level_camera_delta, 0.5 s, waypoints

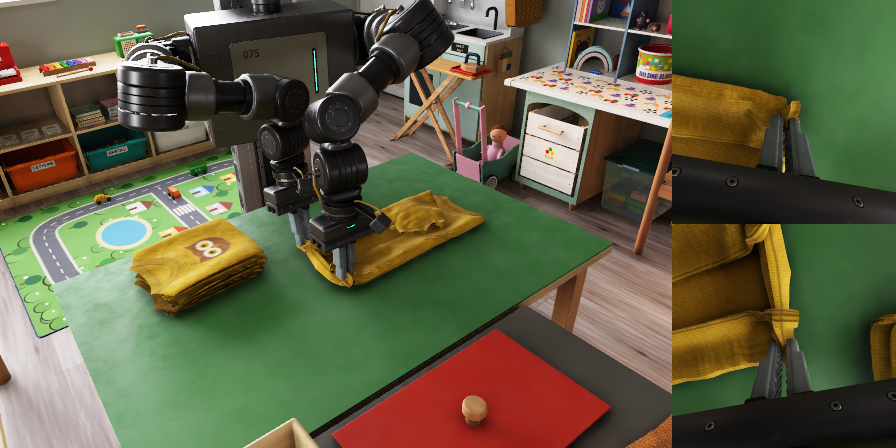R -94 589 914, 11 98 -16, -81 0 -58, 7. L -13 590 800, -1 100 -1, -81 -1 -59, 5. Base. Camera 626, -3 52 85, 100 5 0

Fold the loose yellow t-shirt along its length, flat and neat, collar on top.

R543437530496500505499 L543437530497500505495 B500500500
